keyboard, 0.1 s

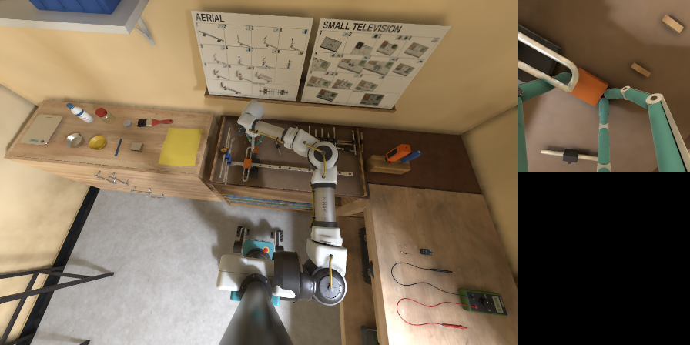R -26 911 527, 0 100 0, 11 0 99, 38, tips 0 -61 199, 7 3 199, -7 4 199. Base. Camera 934, 0 93 36, 100 0 0

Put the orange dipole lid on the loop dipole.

> x18 thumb 0 3 0
